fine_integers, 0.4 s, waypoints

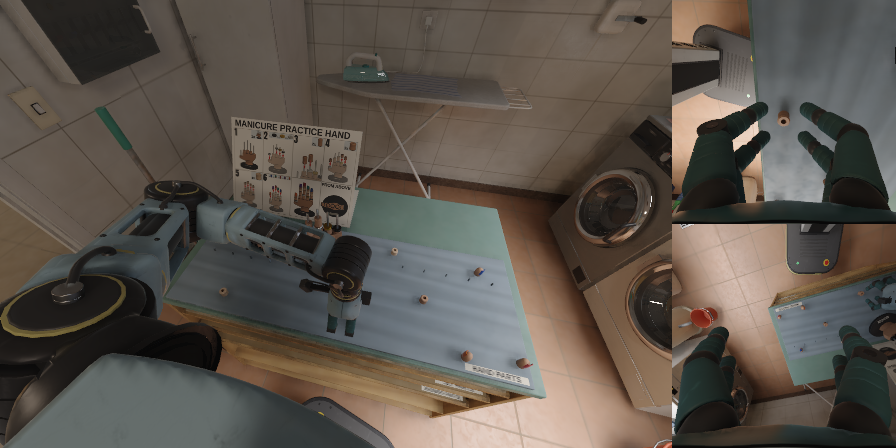R 333 -241 456, 0 0 -100, 0 100 0, 112, tips 19 -66 131, 19 66 131, -19 66 131, -19 -66 131. L 317 123 72, 0 0 -100, 96 28 0, 32, tips 19 24 131, 19 -24 131, -19 -24 131, -19 24 131. Base. Head 29 49. Camera 121 37 631, 58 31 -75, 48 -88 0
33345,-24125,45577,-1,-31396,-18,11170,1858,-6586,13115,1857,6572,13120,-1857,6572,13120,-1857,-6571,13121,31723,12271,7186,18777,25139,34,3203,1857,2396,13125,1857,-2427,13131,-1857,-2370,13141,-1857,2423,13127,0,0,0,4987,8525

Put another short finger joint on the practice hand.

33342,-24116,45581,0,-31395,-26,11170,1858,-6583,13116,1857,6567,13123,-1857,6567,13123,-1857,-6567,13123,31703,12431,2805,18775,25144,38,3187,1857,2457,13127,1857,-2413,13133,-1857,-2363,13146,-1857,2518,13178,-9,-4,2,4983,8525
